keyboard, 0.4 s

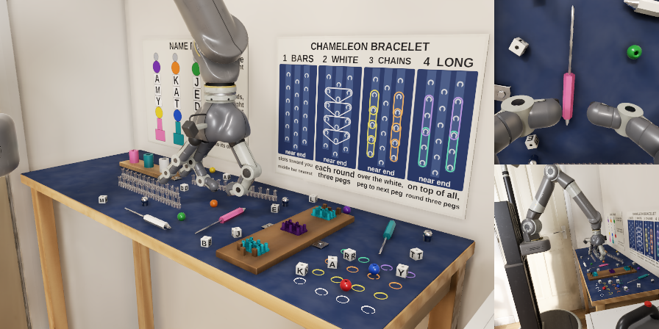R -50 277 822, 0 100 0, -82 -1 57, 22, tips 0 -26 157, 30 125 157, 0 20 159, -30 125 157. Base. Camera 336, 0 26 97, 100 0 0

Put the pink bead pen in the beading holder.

> d6 f22 s3 e1 x1 thumb 0 2 1 index 0 1 -1 middle 0 3 1 ring 0 1 -1
